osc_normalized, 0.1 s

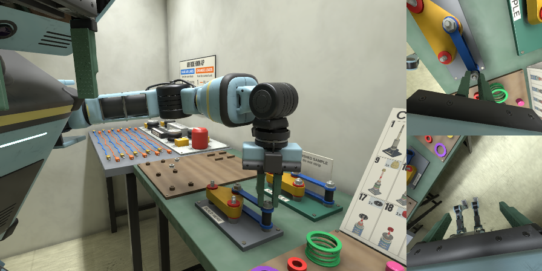R 398 -169 311, 0 0 -100, 0 -100 0, 110. L 647 103 72, 0 0 -100, 100 -4 0, 18. Base. Camera 558 -380 317, -9 97 -22, 100 9 -1

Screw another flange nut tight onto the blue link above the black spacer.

[0.000, 0.000, 0.000, 0.000, 0.000, 0.000, -1.00, 0.000, 0.000, 0.000, 0.000, 0.001, -0.343, 0.75, 0.000, 0.000, 0.000]
